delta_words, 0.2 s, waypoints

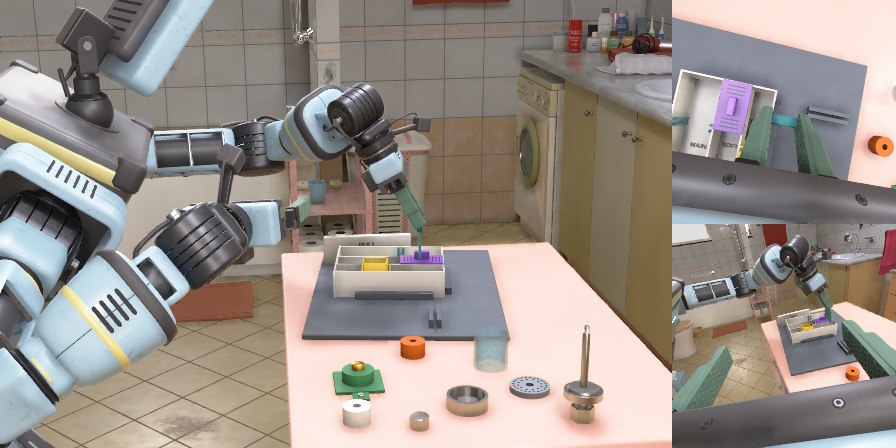R -106 320 1178, 21 7 97, 97 -9 -21, 110. L 126 448 1566, 48 88 -3, -7 0 -100, 24. Base. Camera 603, -1 28 96, 100 2 0

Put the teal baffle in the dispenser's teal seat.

R right 0 L left 9 up 1 away 53 tipaway 0 close 10 B499500500
